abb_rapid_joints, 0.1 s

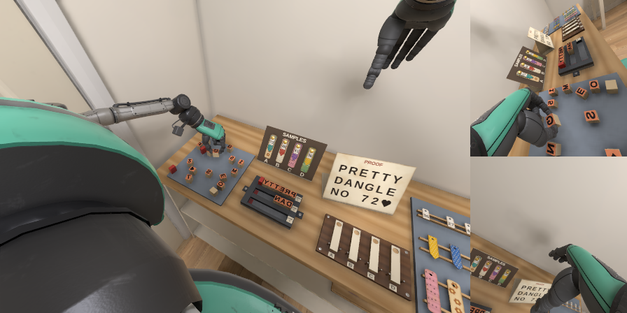R joints 110 11 -85 77 -109 86 -115, 552 52 1225, 0 0 -100, 100 0 0, 96, tips 15 -12 123, 21 106 124, 4 106 125, -13 107 122, -28 104 102. L joints 20 76 -35 84 115 -54 -72, 426 419 875, 0 0 -100, -54 84 0, 10, tips 15 -28 124, 16 -62 125, 7 -44 67, -9 -40 59, -21 -40 54. Torso joints 334. Base. Head 37 46. Camera 83 49 1390, 52 42 -74, 60 -80 -3
T_ROB_R: MoveAbsJ [110.1,11.2,-85.4,76.7,-108.6,86.2,-114.7], vmax, fine, tool0;
T_ROB_R: g_MoveTo 96.0;
T_ROB_R: Set_thumb [15.0,-12.0,123.1];
T_ROB_R: Set_index [21.1,105.6,124.2];
T_ROB_R: Set_middle [4.0,106.3,125.3];
T_ROB_R: Set_ring [-12.5,106.7,121.6];
T_ROB_R: Set_little [-28.1,104.4,102.2];
T_ROB_L: MoveAbsJ [19.8,75.8,-35.4,84.3,114.7,-54.3,-71.9], vmax, fine, tool0;
T_ROB_L: g_MoveTo 9.9;
T_ROB_L: Set_thumb [15.1,-27.8,123.8];
T_ROB_L: Set_index [15.5,-61.6,124.7];
T_ROB_L: Set_middle [6.6,-43.7,67.3];
T_ROB_L: Set_ring [-9.4,-39.8,59.4];
T_ROB_L: Set_little [-21.1,-39.8,54.1];
Set_torso [334.2];
Set_base [0.0,0.0,0.0];
Set_head [37.2,45.9];

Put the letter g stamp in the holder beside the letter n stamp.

T_ROB_R: MoveAbsJ [110.0,11.2,-85.5,76.7,-108.6,86.2,-114.7], vmax, fine, tool0;
T_ROB_L: MoveAbsJ [22.6,75.4,-36.9,89.0,107.8,-50.7,-57.5], vmax, fine, tool0;
T_ROB_L: g_MoveTo 0.0;
T_ROB_L: Set_thumb [16.1,-41.3,120.2];
T_ROB_L: Set_index [17.4,-49.7,120.7];
T_ROB_L: Set_middle [6.6,-43.7,65.3];
T_ROB_L: Set_ring [-9.5,-40.8,57.2];
T_ROB_L: Set_little [-21.1,-40.9,52.2];
Set_base [-0.1,0.0,0.0];
